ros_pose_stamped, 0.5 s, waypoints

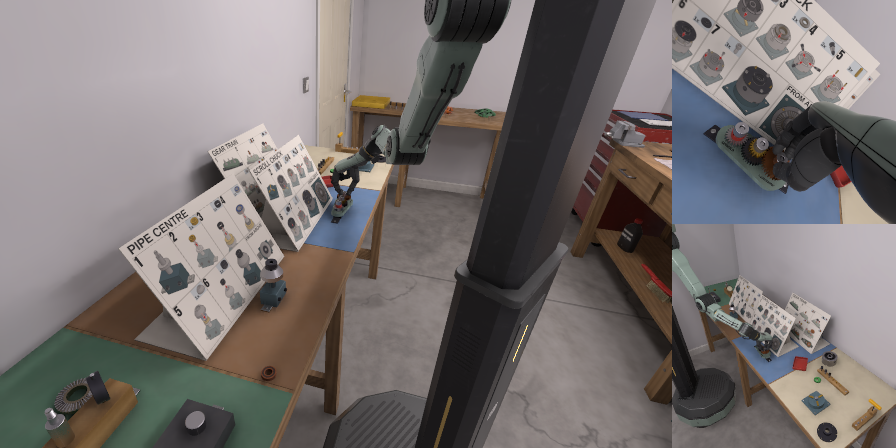R 621 -288 75, 3 3 -100, 83 56 4, 11, tips 18 38 147, 32 67 149, 9 70 150, -13 51 67. Base. Camera -275 648 654, 62 -62 -49, -69 -72 3
pose: {position: {x: 0.6214, y: -0.2878, z: 0.0747}, orientation: {x: 0.468, y: 0.884, z: 0.019, w: 0.007}}
gripper: {position: 0.0106}
thumb: {thumb_x: 0.0175, thumb_y: 0.0384, thumb_z: 0.1473}
index: {index_x: 0.0317, index_y: 0.0666, index_z: 0.1493}
middle: {middle_x: 0.0086, middle_y: 0.0696, middle_z: 0.1496}
ring: {ring_x: -0.0134, ring_y: 0.0509, ring_z: 0.0675}
base: {forward: 0.0000, left: 0.0000, turn_left: 0.000}

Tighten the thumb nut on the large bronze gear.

pose: {position: {x: 0.6211, y: -0.2883, z: 0.0757}, orientation: {x: 0.605, y: 0.796, z: 0.017, w: 0.010}}
gripper: {position: 0.0000}
thumb: {thumb_x: 0.0244, thumb_y: 0.0706, thumb_z: 0.1341}
index: {index_x: 0.0272, index_y: 0.0492, index_z: 0.1417}
middle: {middle_x: 0.0066, middle_y: 0.0508, middle_z: 0.1398}
ring: {ring_x: -0.0134, ring_y: 0.0520, ring_z: 0.0672}
base: {forward: 0.0001, left: 0.0000, turn_left: 0.000}
